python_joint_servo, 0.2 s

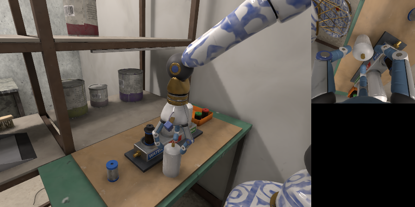R joints 8 10 21 120 -4 51 20, 419 74 129, 0 1 -100, 100 -8 0, 64, tips 0 -40 146, 35 20 146, -34 20 146. Torso joints 471. Base. Camera 151 445 460, 64 -67 -38, -72 -70 3
arm.servo_j([0.136, 0.177, 0.368, 2.090, -0.076, 0.884, 0.351])
arm.gripper.move(0.064)
arm.move_thumb(0.000, -0.040, 0.146)
arm.move_index(0.035, 0.020, 0.146)
arm.move_middle(-0.034, 0.020, 0.146)
torso.move(0.471)
base.move(0.000, 0.000, 0.000)

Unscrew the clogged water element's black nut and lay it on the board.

arm.servo_j([0.089, 0.152, 0.309, 2.031, -0.046, 0.968, 0.791])
arm.gripper.move(0.066)
arm.move_index(0.036, 0.021, 0.146)
arm.move_middle(-0.035, 0.020, 0.146)
